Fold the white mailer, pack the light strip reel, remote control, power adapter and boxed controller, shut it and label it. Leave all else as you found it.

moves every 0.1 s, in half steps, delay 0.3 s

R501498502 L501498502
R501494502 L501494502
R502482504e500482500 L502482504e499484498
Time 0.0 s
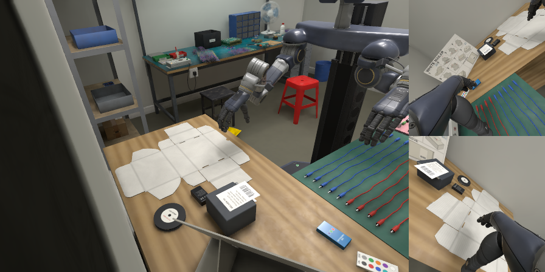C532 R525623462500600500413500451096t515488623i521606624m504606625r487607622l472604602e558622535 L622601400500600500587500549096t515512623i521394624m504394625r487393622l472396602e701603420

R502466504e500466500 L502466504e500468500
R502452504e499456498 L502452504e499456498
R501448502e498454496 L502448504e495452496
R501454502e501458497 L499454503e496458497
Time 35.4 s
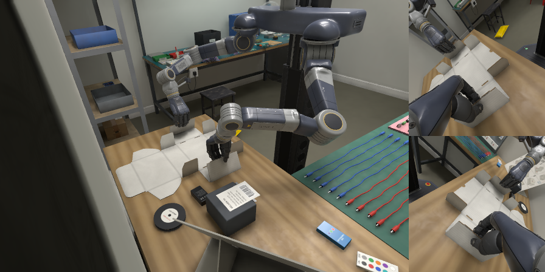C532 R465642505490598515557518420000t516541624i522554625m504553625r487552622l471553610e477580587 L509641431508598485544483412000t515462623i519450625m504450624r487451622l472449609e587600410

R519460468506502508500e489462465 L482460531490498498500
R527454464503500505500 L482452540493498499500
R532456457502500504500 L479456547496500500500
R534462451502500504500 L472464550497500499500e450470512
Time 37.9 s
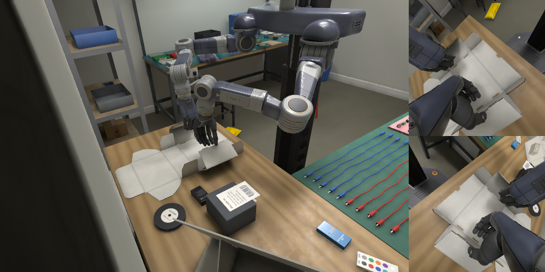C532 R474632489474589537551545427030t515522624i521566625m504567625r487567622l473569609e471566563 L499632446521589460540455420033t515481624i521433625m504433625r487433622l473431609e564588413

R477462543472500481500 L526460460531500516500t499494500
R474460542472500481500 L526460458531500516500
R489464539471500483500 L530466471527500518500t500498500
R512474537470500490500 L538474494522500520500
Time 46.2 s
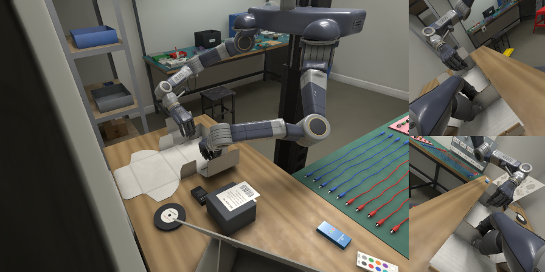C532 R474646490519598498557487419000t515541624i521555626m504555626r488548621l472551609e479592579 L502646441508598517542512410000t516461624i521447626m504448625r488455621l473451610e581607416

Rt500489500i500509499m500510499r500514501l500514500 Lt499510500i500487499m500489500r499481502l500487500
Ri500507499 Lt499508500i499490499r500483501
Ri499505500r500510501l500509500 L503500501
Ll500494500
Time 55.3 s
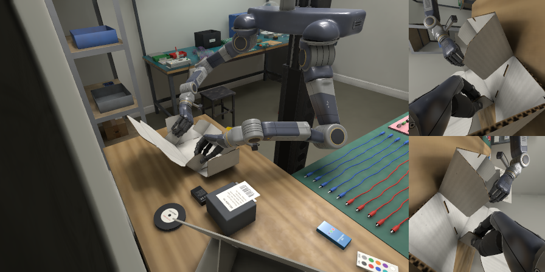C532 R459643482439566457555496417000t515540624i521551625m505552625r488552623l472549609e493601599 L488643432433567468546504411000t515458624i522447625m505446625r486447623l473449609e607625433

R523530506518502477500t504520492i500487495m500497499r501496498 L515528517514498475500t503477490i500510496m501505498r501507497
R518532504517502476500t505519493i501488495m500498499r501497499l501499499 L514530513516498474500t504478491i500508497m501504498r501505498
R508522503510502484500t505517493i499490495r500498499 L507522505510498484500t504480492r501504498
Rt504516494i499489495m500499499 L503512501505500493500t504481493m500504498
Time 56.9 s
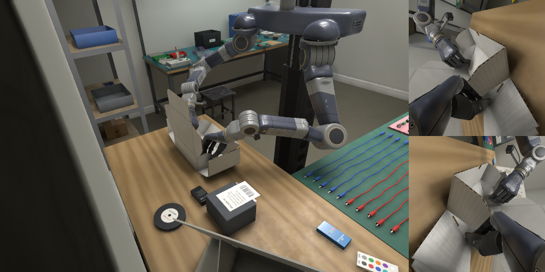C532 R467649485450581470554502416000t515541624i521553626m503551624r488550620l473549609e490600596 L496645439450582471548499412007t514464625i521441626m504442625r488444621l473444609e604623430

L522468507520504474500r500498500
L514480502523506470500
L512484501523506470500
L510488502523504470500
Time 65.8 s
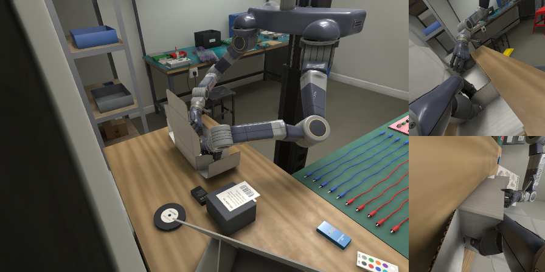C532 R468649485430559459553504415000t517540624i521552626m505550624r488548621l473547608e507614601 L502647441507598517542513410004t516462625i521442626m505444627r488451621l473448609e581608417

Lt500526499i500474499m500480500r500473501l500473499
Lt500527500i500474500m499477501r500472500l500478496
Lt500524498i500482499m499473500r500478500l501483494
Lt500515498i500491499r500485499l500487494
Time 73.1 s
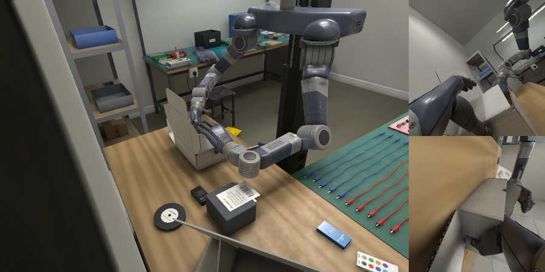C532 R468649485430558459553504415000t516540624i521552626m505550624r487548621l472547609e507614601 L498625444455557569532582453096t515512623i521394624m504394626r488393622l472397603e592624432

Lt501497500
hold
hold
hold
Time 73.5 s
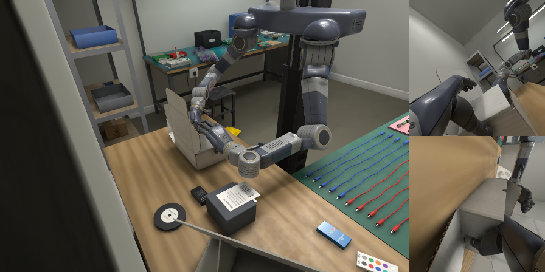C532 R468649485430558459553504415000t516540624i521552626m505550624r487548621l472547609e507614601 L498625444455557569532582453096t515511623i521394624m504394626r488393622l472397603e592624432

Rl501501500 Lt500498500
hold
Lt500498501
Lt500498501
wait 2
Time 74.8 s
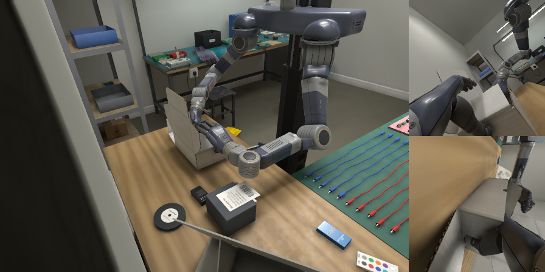C532 R468649485430558459553504415000t516540624i521552626m505550624r488548621l473548609e507614601 L498625444455557569532582453096t516509623i521395624m504395626r488395622l472398603e592624432

Li500520500m500513501r500518499l497508502
Li499520499m500514500r501516499
Li499516497m501514499r501514498
Lm501514498r501512498l499501500
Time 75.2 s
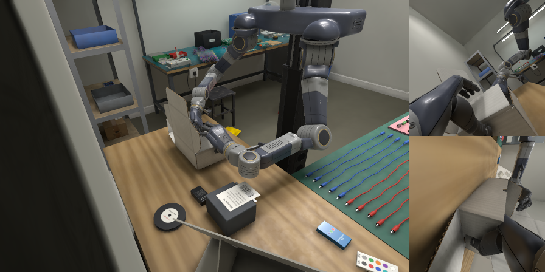C532 R468649485430558459553504415000t516540624i521552626m505550624r488548621l473548609e507614601 L498625444455557569532582453078t516509623i523417629m503416628r485418624l469421612e592624432

Li499505498m501512498r501507499l500501500
hold
Ll499497500
Li500501500
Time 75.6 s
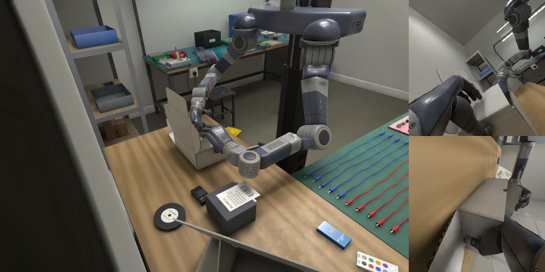C532 R468649485430558459553504415000t516540624i521552626m505550624r488548621l473548609e507614601 L498625444455557569532582453057t516509623i521439626m504434627r487438622l467424613e592624432

Ll499498500
L496502506490500494500l501502500
L493506513477502485500
L492510515470504481500
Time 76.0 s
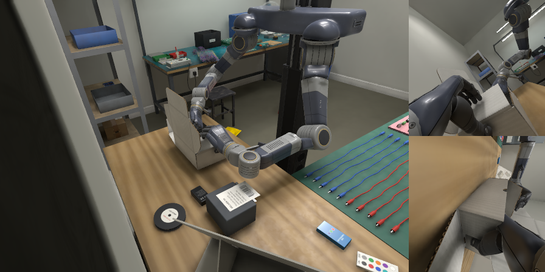C532 R468649485430558459553504415000t516540624i521552626m505550624r488548621l473548609e507614601 L498625444455557569532582453053t516509623i521441626m504441626r487441622l467424613e592624432

L493510517470504481500l501503500
L493510517470504481500m499500500l501503500
L493510517470504481500l501503500e490476471
L494512514469504482500m499500499l501503499e490474471
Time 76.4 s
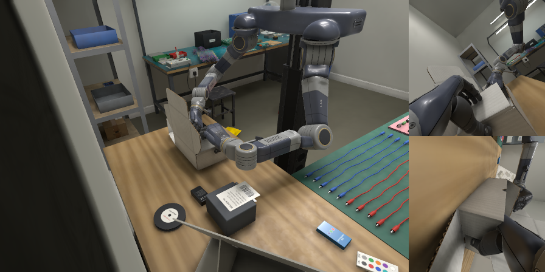C532 R468649485430558459553504415000t516540624i521552626m505550624r488548621l473548609e507614601 L497627446462570560538571441052t516509623i521442626m504442625r487441622l468426613e591622429

L496514513469504482500e485474474
L496516513469504484500l501503499e480474479
L497518515469506484500m501499501l502505499e477472481
L498518514469506484500i500500499m501500501l502505499
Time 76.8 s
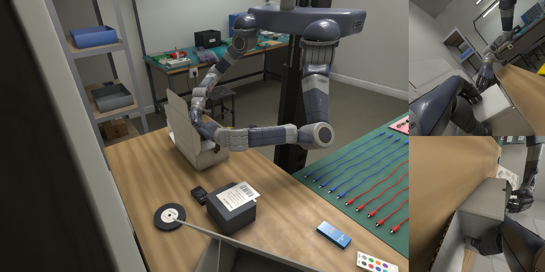C532 R468649485430559459553504415000t516540624i521552626m505550624r488548621l473548609e508615601 L496631448475587543544550425052t516509623i521442626m503442625r487441622l469430612e589617423

L499520512469508484500l502505498
L505530504471510492500
L511540495475512504500l500502499
L517544485480512513500i500500501m500499501
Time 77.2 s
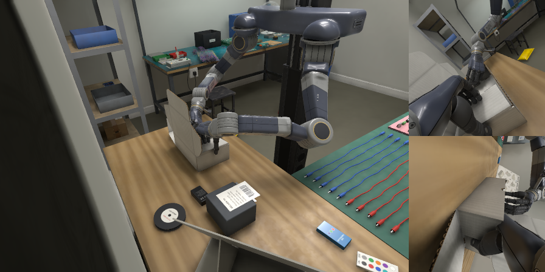C532 R468649484430559459553504415000t516540624i521552626m505550624r488548622l473548609e508615601 L495635450488597521546525415052t516509623i521442625m504442625r487441622l471436611e584611419

L519542479485512519500
Rt501540476l501499499 L519538475489510523500
L519532472491508527500i500502500e551526517
L514522475492504529500i500504499m500500499e553528520
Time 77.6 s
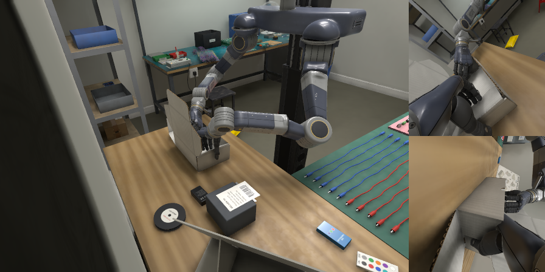C532 R468649485430559459553504415000t516540624i521552626m505550624r488548622l473548609e508615601 L497643448488599503539508408052t516508623i521441625m504441626r487441622l472439609e585610419

L507514478493500530500i500508497m500501499e549532529
L503508483494498523500i500509496m500502498
Lm500504498
Lm500505498
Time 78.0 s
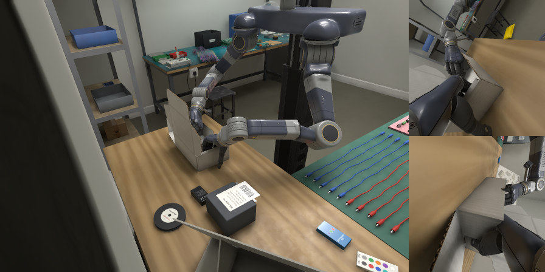C532 R468649485430559460553504415000t515540624i521552626m505550624r488549622l473548608e508615601 L500649443468595498531508405054t516508623i521438627m504441626r487441622l472439609e596617423

Lm500506498
Lt500499501m500506498
Lt503485503m500506499
Rt501540477r501495498l502500500 Lt506464502
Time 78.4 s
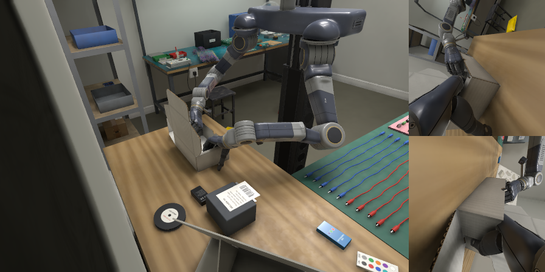C532 R468649485430559460552504415000t515540624i521552626m505550624r488549622l473548608e508615601 L500650442459591496531510405053t515508623i522438626m504441625r487441622l472439609e600620426

Lt505464502
Lt504469499m501505498
Lm501504497
Rl499500500
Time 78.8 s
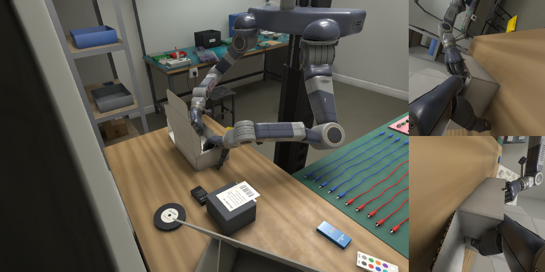C532 R468649485430559460552504415000t515540624i521552626m505550624r488549622l474549608e508615601 L500650442459591496530510405037t518492626i522439625m504442626r487441622l472439609e600620426

Lt499487497m501504497
Lt498483495m500504497
Lt497479492
Lt496480492m499506497
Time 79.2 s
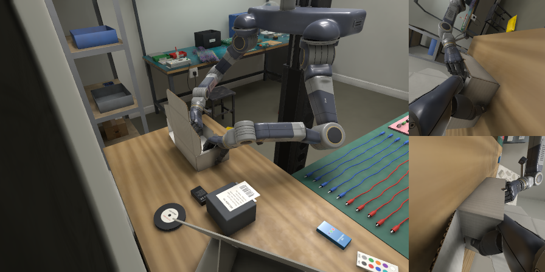C532 R468649485430559460552504415000t515540624i521552626m505550624r488548622l475549609e508615601 L500650442459591496531509405012t522467626i522439625m504441625r487441622l472439609e600620426

Lt495480491m499507498
Lt495480490m500508498
hold
L499502503497500508500t499494498i499503499m501500499r500504500l500504500
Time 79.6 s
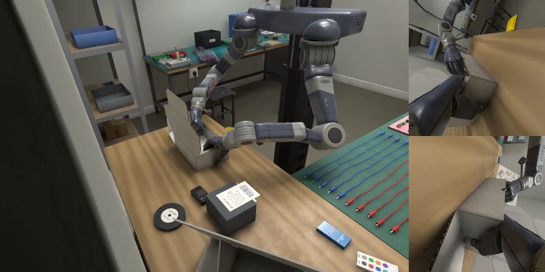C532 R468649485430559460552504415000t515540624i521552626m505550624r488548622l474549609e508615601 L500650441459591495531509405008t519462625i522438625m504441625r487441622l472439609e600620426

L501508502490498521500t501486496i499506498m501502499
L501510502489498522500t501479492i499510497m501504498
L501512502493500513500r501504498
L499522503t499479491m500505498r501505498
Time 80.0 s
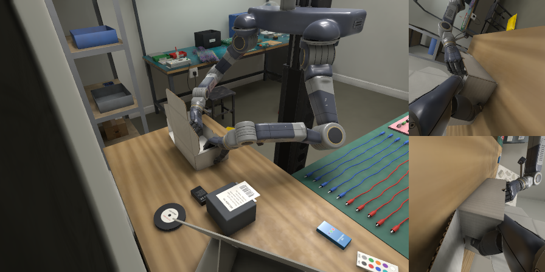C532 R468649485430559460552504415000t515540624i521552626m505550624r488548622l474549609e508615601 L500651440457590494531509405004t517461623i521440625m503442625r487442622l472440609e601621427

L498528501i499510496
L500530500496502505500r500504498
L500530500
hold
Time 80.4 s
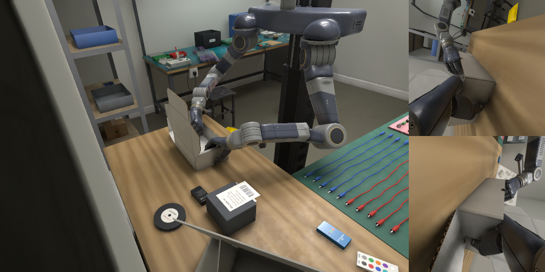C532 R468649485429558460552504415000t515540624i521552626m505550624r488548622l474549609e509615601 L500651440450586490532508406004t519460624i521441625m504442625r488444622l472443609e604623431

hold
Rt500534482i497476488m500493496l499500500 L497518504483504502500
R501504502497496499500t499515494i499490496m500497498r500498499l499500500 L498512505476504497500t502468483i500516493m501508496r501505498l501502499
R501486506500498487500t500499500i500501500m500501500r500501500l500501500 L499510507483502502500t504461476i500522490m501511494r501507497
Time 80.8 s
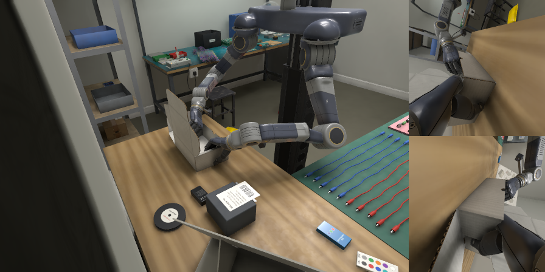C532 R468649485430559460552504415000t515540624i521552626m505550624r488548622l474549609e508615600 L500652440451587490533508406003t518460624i520441625m504442625r487443622l472443609e604623431

R504464512502498474500t500498500i500502500m500502500r500502500l501502500 Lt504462476i499523490
R506446512503498467500t500498500i500503500m500503500r500503500l500503500
R506444512505500466500t500498500i500504500m500504500r500504500l500503500 L503512505495500503500t501461475m500509496r501505498
R505446511504500464500t499491500i500512500m500511501r501510499l499511500 Lr501504499
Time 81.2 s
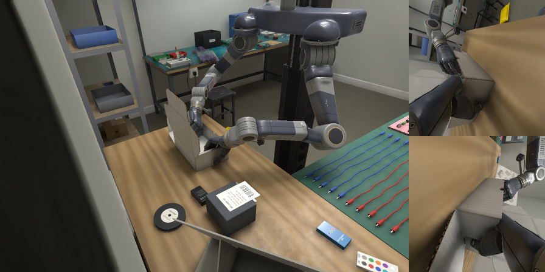C532 R468648485433563461552503415000t516538625i521552626m504551624r488549622l473549609e506613601 L500651440454587484531498405002t518458623i523439625m504441625r487444622l473444609e602622428

R505446509503500462500t499484500i500518500m500515501r500521500l499521501
R503446510501498463500t500478500i499521500m500524501r500523500l499525501
R503446510501498463500t500475499i500525499m500525500r500523501l500526500 Li491522490
R504446512501500462500t500473499i500526499m500527500r500524501l500523497
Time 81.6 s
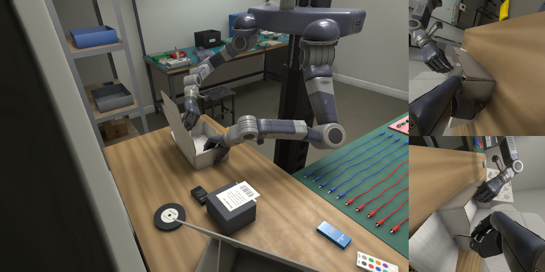C532 R469637488452579463552492415010t516533625i521558626m504557625r488555622l473555609e496602603 L499651441452586481532497405002t521460624i529442625m504444624r488445621l473444608e603623430

R504446512499500462500t500476499i500523499m500526500r500524500l500520494 L503512501
R497454517497498463500t500484498i500514499m500519499r500518499l500514495
R489462526495496464500i500507499m500510499r500513498 Lt503460475i500522490
R477474539489496465500i500504499l500504498
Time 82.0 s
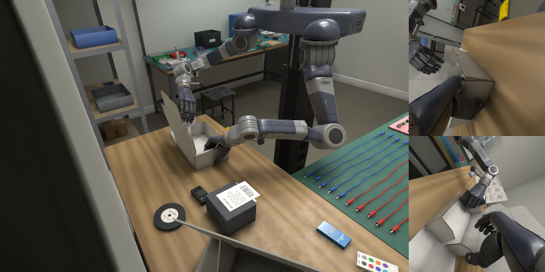C532 R471626491477590464548478415070t515504625i521589626m504588626r488585623l472588609e491596602 L500651441452586481532496405002t519459623i521441625m503443624r488445622l473444608e603623430

R468484548483498466500l500503498e517520507 Li502521491
R464490552481498467500e516518505
R465492549483498471500
R480496531491498482500l500499501 Lt501461475i496522489
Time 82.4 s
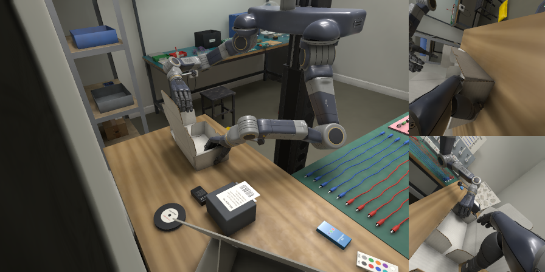C532 R469617496503591459542462418096t515488623i521605624m504606625r488606621l472602604e492597601 L500652441452586481531496405002t518458623i516441624m503442624r488445622l473444608e603623430

hold
Rl499500500
hold
Rl500501499
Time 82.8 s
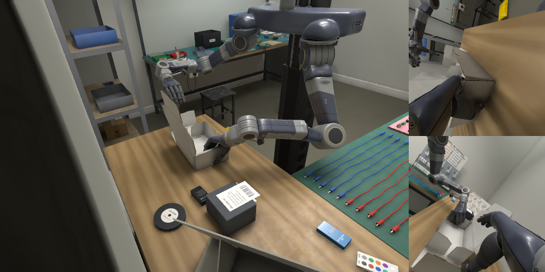C532 R463615506522583448533444424096t515488623i521606624m504606625r488607621l472604602e494601602 L499651441452585480532496405002t520459623i524441625m504443624r488445622l473444608e603623430

hold
R500502500
R499504498
hold
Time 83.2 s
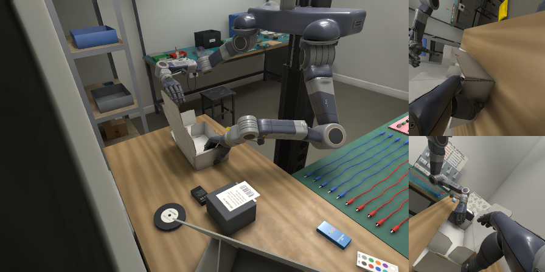C532 R463615505522583449533444424096t515488623i521606624m504606625r488607621l473601604e494600602 L500651441452585480531496405002t520459623i522441625m503443624r488445622l473444608e603623430

R499500498
hold
hold
hold
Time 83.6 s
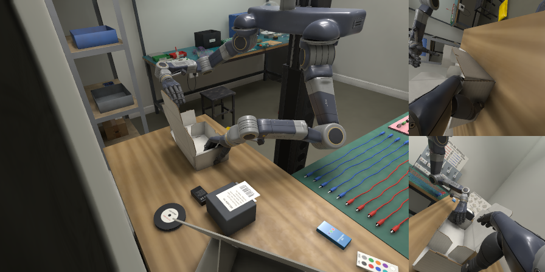C532 R463615505522583449533444424096t515488623i521606624m504606625r488607621l473601604e494600602 L500651441452585480531496405002t520459623i522441625m503443624r488445622l473444608e603623430

Lt500461475r501506497
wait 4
R505538506494504496500
R509576513488510495500e547554503
R509590518486510494500e554558500
R509586513487508496500e549552491
R513582500487506496500e542546481
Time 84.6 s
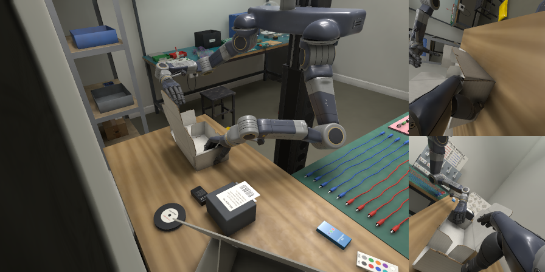C532 R463619506522582447532443424096t515488623i521606624m504606625r488607621l473601604e496603601 L500651441452585481531496405002t519459623i522441625m503443624r488445622l473444608e603623430

R519570484487504496500e530538476
R521540467e516524478
R522508460e503512485
R518478469497498499500e496502493
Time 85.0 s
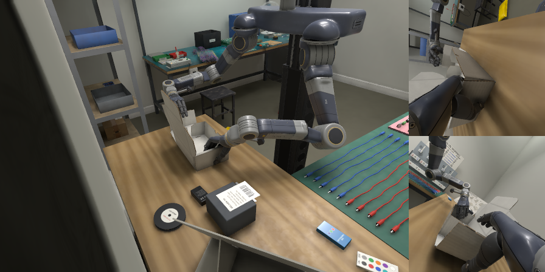C532 R465637507521575437524433429096t515488623i521606624m504606625r488607621l473601604e507615600 L500651441452585480531496405002t519459623i522441625m503443624r488445622l473444608e603623430

R511458483495496498500e491496500
R510450484492496497500e490494498
R514454479491496496500
R516460474489496497500
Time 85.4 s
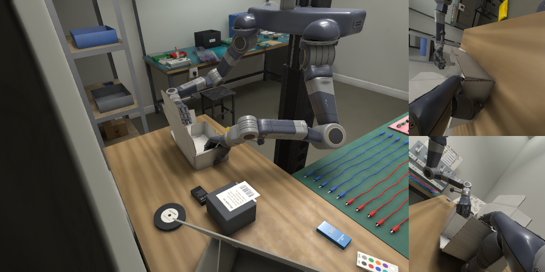C532 R470641500522572434523430432096t515488623i521606624m504606625r488607621l473601604e509618596 L500651441452585481531496405002t519459623i522441625m503443624r488445622l473444608e603623430

R518464469487498496500
R521472462486498494500
R523480461483496493500
R514490475t500502500 Lt499461475i498523489m501508497
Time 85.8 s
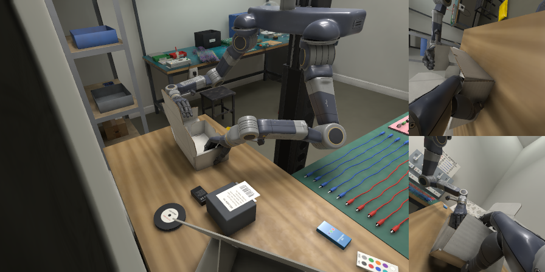C532 R472631496526566430524425438096t515487622i521606624m504606625r488607621l473602604e507618595 L500651440452585481531496405002t519459623i522440625m503443624r488445621l473444608e603623430

hold
R502500499t501503500
Rt501503501 Li502521491
Rt501505501
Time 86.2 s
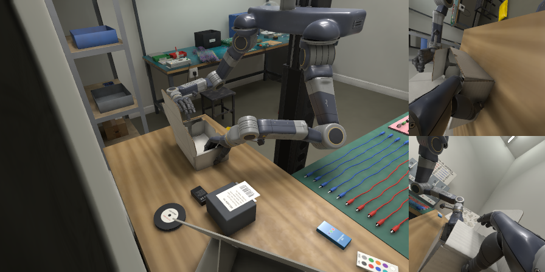C532 R476626488530558425522419446096t515487622i521606624m504606625r488607621l473602604e508621591 L500651440452585481531496405002t519459623i521441625m503443624r488445621l473444608e603623430

Rt501505502
hold
Rt501502501
Rt501501500
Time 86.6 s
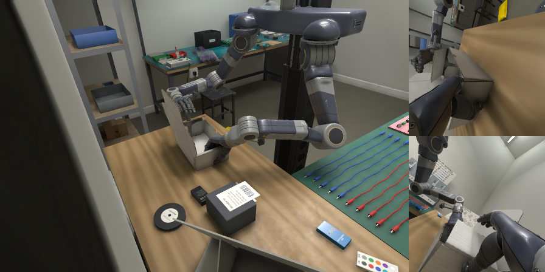C532 R476626488530558425522419446096t515489622i521606624m504606625r488607621l473602604e508621590 L500652440452586481531496405002t517458623i517441624m504442625r488445621l473444608e603623430

hold
hold
Rt502502500
hold
hold
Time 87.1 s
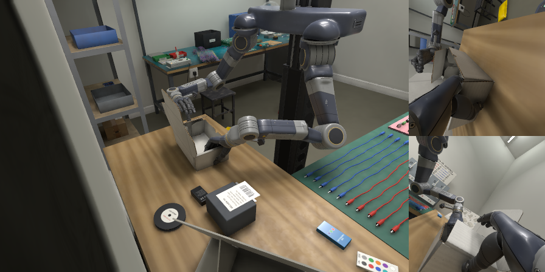C532 R476626488530558424522419446096t515490623i521606624m504606625r488607621l473602603e508621590 L500652440452586481531496405002t517458623i517441624m504442625r488445621l473444608e603623430

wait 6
Lm501509496r500505498
hold
hold
hold
hold
hold
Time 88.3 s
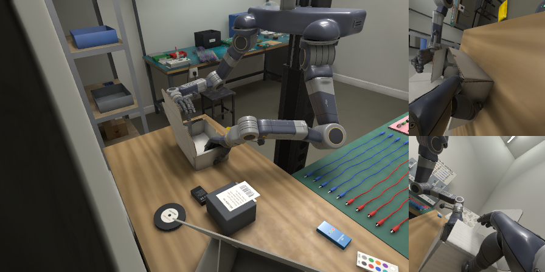C532 R476626488530558424522419446096t516491623i521606624m504606625r488607621l473603603e508621590 L500652440452586481531496405002t517458623i517440624m504442625r487445621l473444608e603623430

Rt501502501i500496501m500487500r499490501l500490505
Ri500485503m500481501r499481503l496489505
Ri501481504m499484502r497481502l496483507
Ri501480503m499488503r498481501l497482505
Ri501480501m499488502r500483500l499482503
Ri500480499m500487500r501485499l498492501
Ri499481497m500486499r502486499l497501500
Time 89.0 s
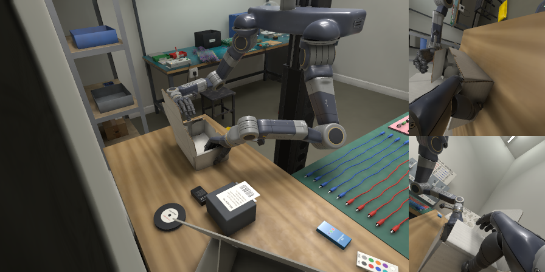C532 R476626488530558424522419446085t516491623i521592627m504589626r486590624l469591609e508621590 L500652441452586481531496405002t517458623i517440624m504442625r487445621l473444608e603623430

Ri499485497m501486498r501486498 Lt500461475i503522490
Rm501487498r501489499
Rm501489498l500500499
Rl500499500
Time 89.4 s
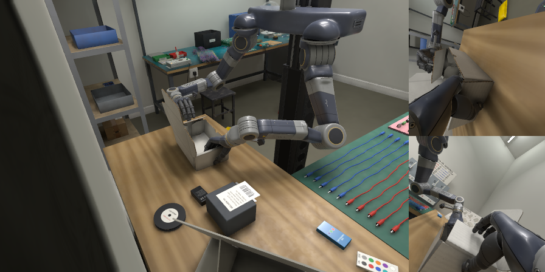C532 R476626488530558424522419446064t516492623i522567627m503574628r486569623l468573613e508621590 L500652440452586481531496405002t517458623i517440624m504442625r487445621l473444608e603623430

Rl501497500 Li497521491r501504498
Rl503493500
R504504494512498505500l502495500e482484509
R507508487526498511500l502496499 Li503523490
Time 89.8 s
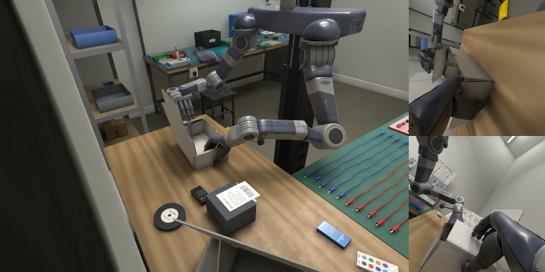C532 R476626488530558424522419446052t516492623i521558625m504559625r487559622l467575612e508621590 L500652440452585481531497405002t518458623i523440625m504442625r487445621l473444608e603623430

R508510485532498515500l501497499
R508512485532496515500l501496499
R508510485531496513500l502495499e455456505 Li497521491
R510510484531498513500m499501501l502495498e452450502
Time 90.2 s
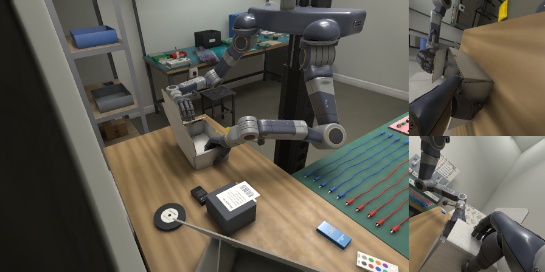C532 R477627487528567431526425439052t516492623i521558625m504558625r487558622l469569612e504617592 L500652441452586481531496405002t517458623i518440625m504442625r487444621l473444608e603623430

R509512487532496515500e453450495
R510516488532494515500m498501501l501498499
R511518490532494515500m499500501 Lt500461475i499522490
R509518491531494516500
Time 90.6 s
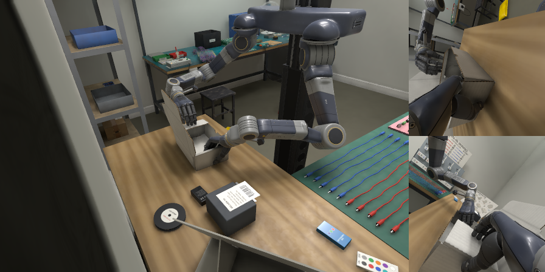C532 R478630484522584451534446423051t516492623i521558625m504558625r487558622l472563610e495608593 L500652441452585480532496405002t518458623i521440625m504442625r487444621l473444608e603623430

R509518491531494516500m502499500
R510522493529494517500m503499499e463450467
R505532502520490521500m503500498
R501542515508488525500
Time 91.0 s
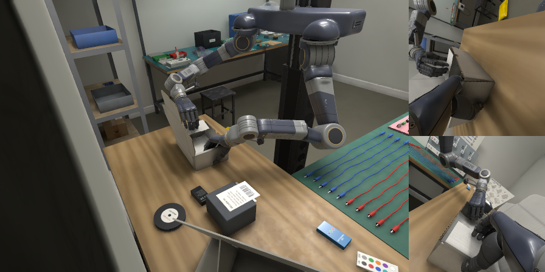C532 R479635483513596474543471415052t517492623i521558625m503558626r487558622l473561609e485597589 L499652441452586480532496405002t518458623i524440625m504442625r487444621l473444608e603623430

R495544525499488525500
R490542530492488524500m499501500
R489536531487490522500i499499500m498500501
R489528531481492521500e535528547
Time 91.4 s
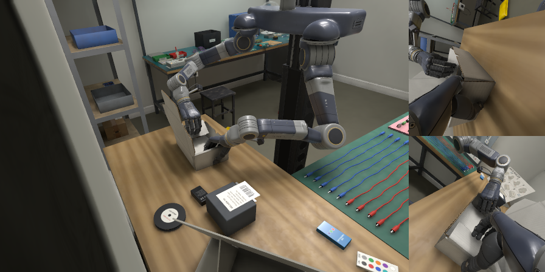C532 R480642484499599489552492415051t517492623i521558625m506558624r487558622l473561609e480591585 L499651441452585480532496405002t518459623i524440625m504442625r487444622l473444608e603623430

R486522525480496522500i499496500 Lt500460474l501501500
R484514517479500524500i500492498
R487508509486502516500i500487497m500498500
R489504505m500496499
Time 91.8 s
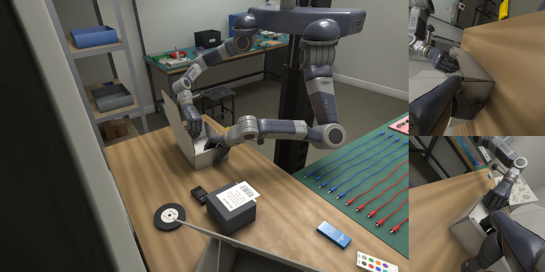C532 R477649490483596479560493420053t517493623i521562626m504559625r487558622l473561609e487596594 L499651441452585480532496405002t518459623i524440625m504442625r487444622l473444609e603623430

Rm500495499
Rm500496498
Rt501502502
Rt505522501m500498498 Lt501460474i495523489l501501500
